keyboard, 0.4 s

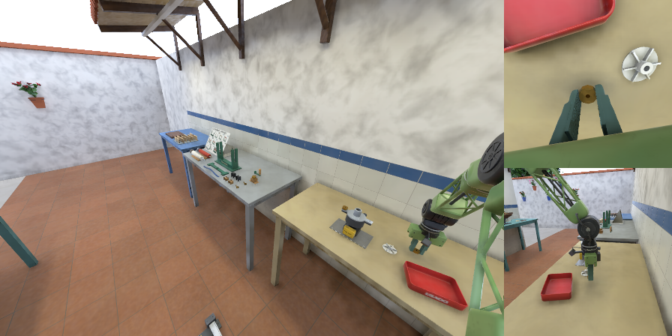R 784 713 552, 0 100 0, -86 0 51, 25. Base. Camera 740, 0 43 90, 100 0 0

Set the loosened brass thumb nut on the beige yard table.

> d3 f22 s1 e7 x3
